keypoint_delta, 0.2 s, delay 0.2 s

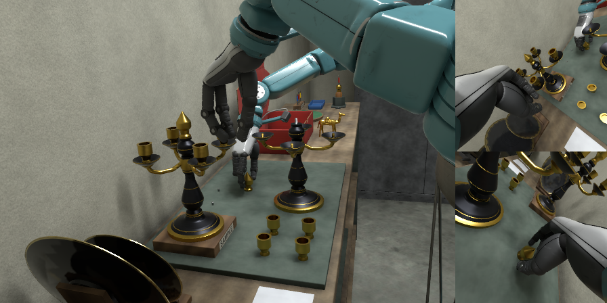R 22 366 922, 0 100 0, -50 0 -86, 27, tips 16 17 125, 15 76 125, 6 43 74. L -3 145 565, 0 100 0, 76 0 -65, 10, tips 16 -32 125, 21 -57 126, 4 -58 126. Camera 408, -2 30 95, 100 8 0

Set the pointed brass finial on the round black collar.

R500500500498499496502499504t500504500i500496500m500500500 L500500500492500507508500493t500492500i500507500m500506500
